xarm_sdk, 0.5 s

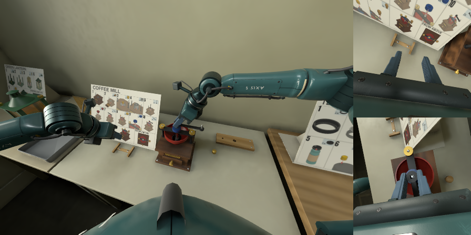R 469 -16 221, 15 47 -87, 95 -30 0, 22. L 427 246 190, 47 -5 -88, -10 -100 1, 46. Base. Head -2 41. Camera 114 -2 559, 75 -2 -66, -3 -100 0
right.set_servo_cartesian([468.9, -16.2, 220.7, 179.9, -29.3, 72.7])
right.set_gripper_position(173)
left.set_servo_cartesian([426.7, 246.2, 189.9, 179.6, -28.1, -5.4])
left.set_gripper_position(359)
base.move(0.0, 0.0, 0.0)
head.move(-1.8, 41.2)

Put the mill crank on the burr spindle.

right.set_servo_cartesian([468.4, -16.0, 204.9, 179.8, -29.3, 72.7])
right.set_gripper_position(0)
left.set_servo_cartesian([426.6, 246.2, 190.0, 179.6, -28.1, -5.4])
base.move(0.0, -0.1, 0.0)
